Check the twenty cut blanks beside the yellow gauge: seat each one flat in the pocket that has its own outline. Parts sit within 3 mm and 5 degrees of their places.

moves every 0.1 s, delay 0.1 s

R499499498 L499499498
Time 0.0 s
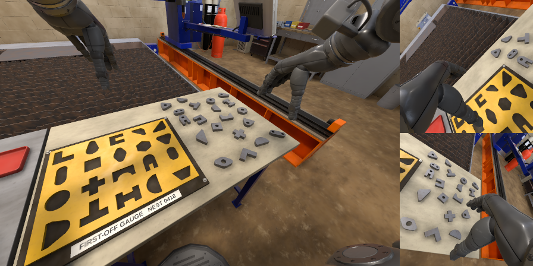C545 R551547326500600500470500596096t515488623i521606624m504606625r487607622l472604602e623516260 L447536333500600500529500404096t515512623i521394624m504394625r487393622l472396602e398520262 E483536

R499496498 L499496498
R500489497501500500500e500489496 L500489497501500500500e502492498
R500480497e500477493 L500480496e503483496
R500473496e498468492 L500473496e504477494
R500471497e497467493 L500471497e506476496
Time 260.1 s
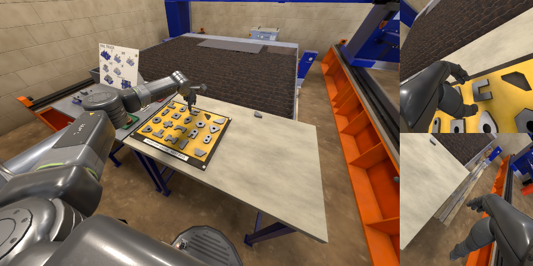C547 R621586272500600500534500594096t515488623i521606624m504606625r487607622l472604602e621531173 L487619414500600500479500402053t515488625i524419625m506419626r490460566l479461559e428565329 E520545

B505542430
B505544427
B505546423
B505548420
B505549418
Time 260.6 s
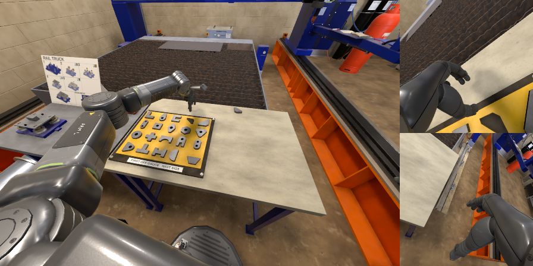C547 R621586272500600500534500594096t515488623i521606624m504606625r487607622l472604602e622531174 L487619414500600500479500402053t515488625i524419625m506419626r490460566l479461559e428565329 E520545

B506549419
B506549419
B505547421
B505545425
B505544427
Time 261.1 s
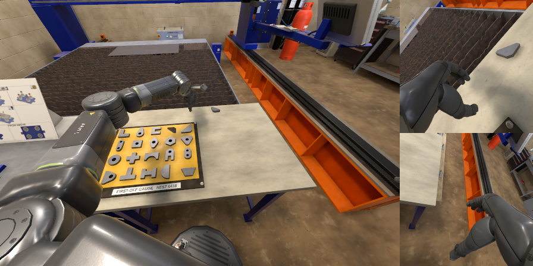C547 R621586272500600500534500594096t515488623i521606624m504606625r487607622l472604602e622531173 L487619414500600500479500402053t515488625i524419625m506419626r490460566l479461559e429564329 E520545

B504540433
B504537439
B503534444
B503530451
B502524460
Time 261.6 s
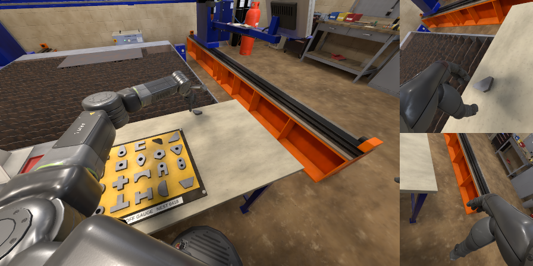C547 R621586272500600500534500594096t515488623i521606624m504606625r487607622l472604602e621531172 L487619414500600500479500402053t515488625i524419625m506419626r490460566l479461559e429564330 E520545

B501519468
B501514476
B501509485
B500503494
hold
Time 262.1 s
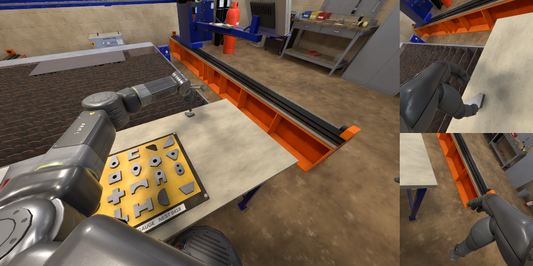C547 R621586272500600500534500594096t515488623i521606624m504606625r487607622l472604602e619531171 L487619414500600500479500402053t515488625i524419625m506419626r490460566l479461559e430564331 E520545

hold
hold
hold
hold
L492503497500499500500
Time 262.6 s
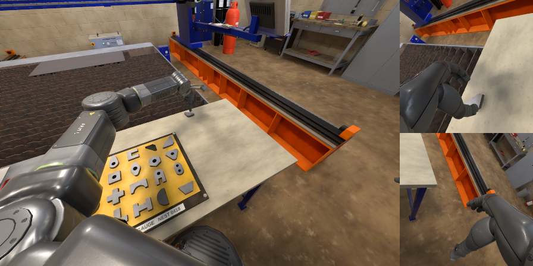C547 R621586272500600500534500594096t515488623i521606624m504606625r487607622l472604602e618531171 L487619414500600500479500402053t515488625i524419625m506419626r490460566l479461559e429564332 E520545

L486507495
L485510495500498500500
L490510496
L495510497
L497509499
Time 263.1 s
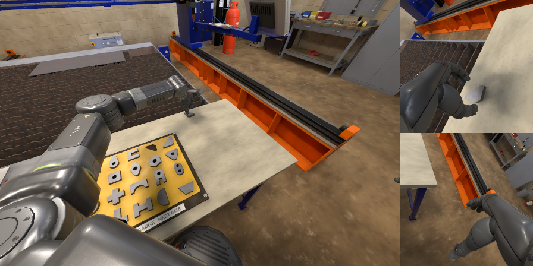C547 R621586272500600500534500594096t515488623i521606624m504606625r487607622l472604602e618531171 L482623412500600500481500402053t515488625i524419625m506419626r490460566l479461559e425566330 E520545

L499505500
L499501500
hold
hold
L499507500t500495500i500505500m500505500
L499514500500499500500
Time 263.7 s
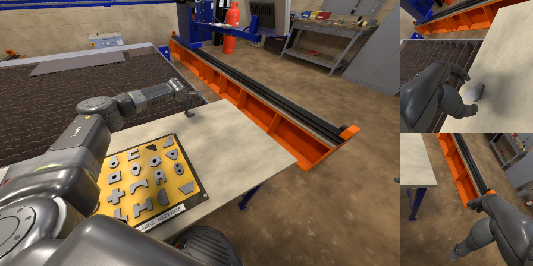C547 R621586272500600500534500594096t515488623i521606624m504606625r487607622l472604602e618531171 L481625412500600500481500402053t515488625i524419625m506419626r490460566l479461559e424567330 E520545

L500515500
L500510500t500497499m500502499
L500504500t501492499i500504500m500504499r500500498l500499499
Lt500499500i500501500m501500500r500500501l500500501
Lm500499500r500500501l500500501
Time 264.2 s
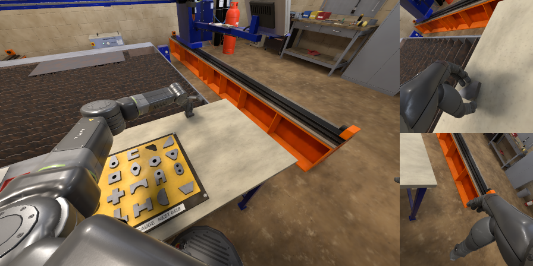C547 R621586272500600500534500594096t515488623i521606624m504606625r487607622l472604602e618531171 L481631412500600500482500402041t515481624i523425625m506425625r490460566l479461559e425570330 E520545

Li500498500r500500501
hold
Lt500495500i500505500m500505500
Lt500494500i500505500m500504500
Li500505500m500504500
Lt500495500i500505500m500504500
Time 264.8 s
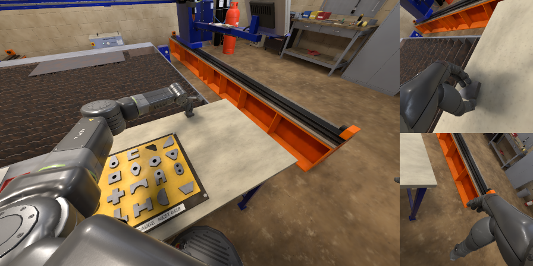C547 R621586272500600500534500594096t515488623i521606624m504606625r487607622l472604602e618531171 L482631412500600500482500402033t515477625i524429625m506428625r490460566l478461560e425570330 E520545

Lt500496500i500505500m500504500
Lt500501500i500505500m500504500
Lt500498499i500501499m501500500
Lt501491498i500503499m500502499r500500499l500500499
Lt501484496i499505498m500504498r500500497l501500497
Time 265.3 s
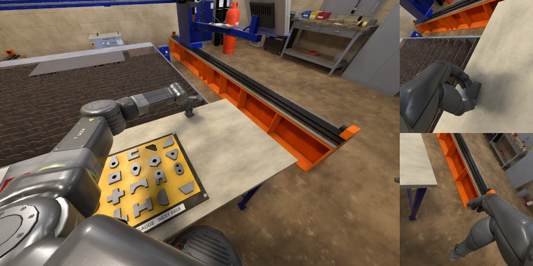C547 R621586272500600500534500594096t515488623i521606624m504606625r487607622l472604602e618531171 L481631412500600500482500402029t515476625i524433625m507432625r490460566l478461560e425570330 E520545

Lt501482495i499508498m499507497
L499497500t501484496r500500497l501499497
L499492500r500500497l501499497
L499485499500503500500i499509498m500507498r500500497
L499478498500507500500r500500497l500500498
